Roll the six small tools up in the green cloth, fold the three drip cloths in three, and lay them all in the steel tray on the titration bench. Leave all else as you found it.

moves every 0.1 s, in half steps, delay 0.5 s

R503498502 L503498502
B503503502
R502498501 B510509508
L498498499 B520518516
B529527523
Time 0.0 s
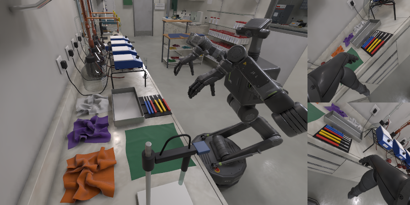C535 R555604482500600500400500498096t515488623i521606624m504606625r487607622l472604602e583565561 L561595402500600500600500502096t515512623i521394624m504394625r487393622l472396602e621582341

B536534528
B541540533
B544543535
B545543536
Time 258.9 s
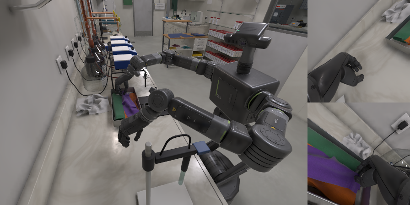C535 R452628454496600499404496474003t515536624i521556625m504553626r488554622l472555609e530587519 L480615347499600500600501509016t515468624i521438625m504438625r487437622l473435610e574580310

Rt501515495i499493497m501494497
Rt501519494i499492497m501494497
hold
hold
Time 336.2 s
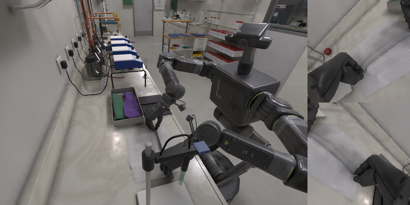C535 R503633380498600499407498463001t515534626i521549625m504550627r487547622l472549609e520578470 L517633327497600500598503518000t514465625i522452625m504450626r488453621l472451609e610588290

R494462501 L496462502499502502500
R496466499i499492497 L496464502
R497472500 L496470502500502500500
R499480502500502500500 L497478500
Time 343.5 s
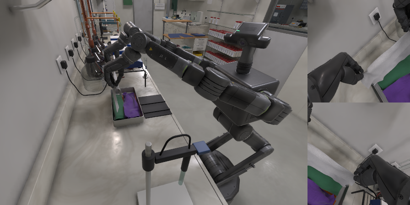C535 R442580451487599496406486470000t516536625i522549625m505547625r487547622l472549609e528568504 L456580398485599499599515508000t514465625i522452625m504452625r488453621l473451609e554562365

R505496496 L505496496
R505496493
hold
hold
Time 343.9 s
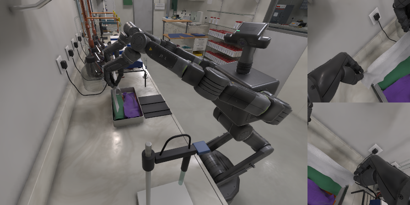C535 R441580451487599496406486470000t516536625i522549625m505547625r487547622l472549609e528568504 L455580398485599499599515508000t514465625i522452625m504452625r488453621l473451609e554562366

hold
hold
hold
hold
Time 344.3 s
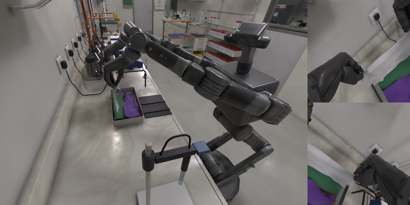C535 R442580451487599496406486470000t516536625i522549625m505547625r487547622l472549609e528568504 L456580398485599499599515508000t514465625i522452625m504452625r488453621l473451609e554562366

R500504497 L502506497
R497512498 L498514496
R495520497499500502500 L493520495500500503500
R493522495 L495522497
R495522497499502502500 L496522495
R498520496 L496522495
R498520499 L498520496e500508497
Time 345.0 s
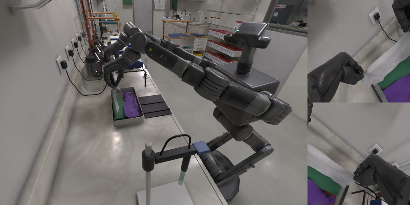C535 R441581451487599496406486470000t516536625i522549625m505547625r487547622l472549609e528568504 L455581398485599499599515508000t514465625i522452625m504452625r488453621l473451609e554562365

R500516500502502501500 L501516498
R507510500 L510510500
R514510500 L516510502
R520504502500502497500 L522504504501500498500
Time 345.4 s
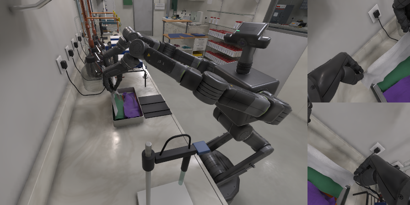C535 R439586450486599495406485470000t516536625i522549625m505547625r487547622l472549609e527571505 L453586398484599499598516508000t514465625i522452625m504452625r488453621l473451609e553565363

R528504505501502496500 L529504504
R533504506 L533504506501502496500
R534504507502502497500 L533506506
R533510506501502496500 L531510508501500496500e505494486
